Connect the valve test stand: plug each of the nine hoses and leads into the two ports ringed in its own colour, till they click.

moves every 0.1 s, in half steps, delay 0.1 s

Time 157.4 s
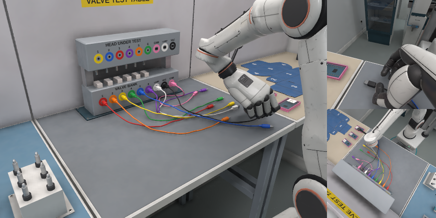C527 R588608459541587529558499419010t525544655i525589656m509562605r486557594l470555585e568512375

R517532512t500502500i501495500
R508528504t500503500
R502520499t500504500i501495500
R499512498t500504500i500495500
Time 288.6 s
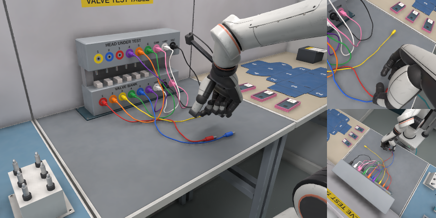C527 R527598430456590497564533569009t524545655i525589657m509562605r486557594l469555584e591506321

R489504480506564495500
R488504479508564494500
R488506476508564491500
R488508476508564488500
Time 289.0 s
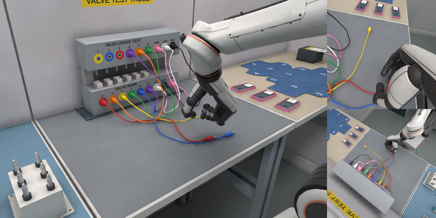C527 R525598428463590524590528533009t524545655i525589657m509562605r486557594l469555584e591504327

R487508477509564485500
R487510477507564484500
R485512476506564482500
R487514477503564479500
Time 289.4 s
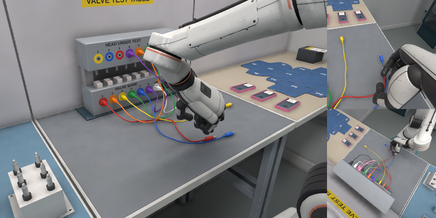C527 R524600423490590543598517487009t524545655i525589657m509562605r486557594l469555584e576503340

R488518479501564479500
R489520480499562480500
R494522487497554484500
R501522494496540493500
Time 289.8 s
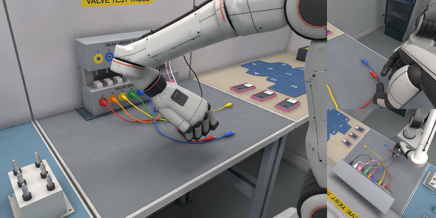C527 R522602419525587542582504443009t524545655i525589657m509562605r486557594l469555584e556508354

R504516499497522497500
R504508499
R504504499
hold
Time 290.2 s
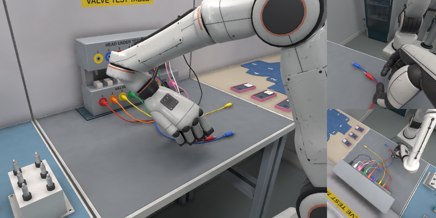C527 R523606418536586535569500428009t524545655i525589657m509562605r486557594l469555584e550512360

hold
hold
R513502503500510500500
R525506508500522500500
